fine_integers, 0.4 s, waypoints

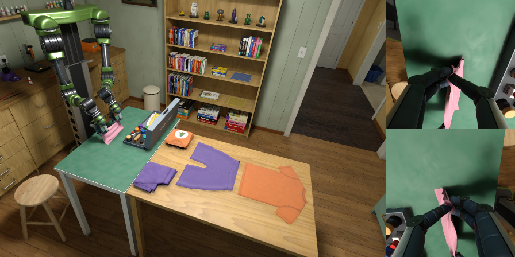R 539 -314 875, 0 0 -100, -98 -18 0, 0, tips 0 -5 142, 12 6 144, -12 6 145. L 508 -146 874, 0 -1 -100, 98 17 0, 0, tips 0 4 142, 12 -8 145, -12 -7 144. Base. Camera 1692 -1151 1895, -37 72 -58, 87 50 6
53937,-31353,87509,-24088,20116,-59,0,0,-533,14187,1152,635,14444,-1151,588,14462,50845,-14572,87445,20158,24012,-49,0,0,440,14181,1151,-765,14475,-1151,-697,14444,0,0,0

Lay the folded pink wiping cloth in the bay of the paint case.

55354,-30423,92828,-24466,19662,-8,0,0,1216,13160,1151,-817,13752,-1151,-902,13674,52024,-13608,92775,19659,24508,-51,0,0,-1238,13138,1151,795,13738,-1152,742,13739,1,11,-2
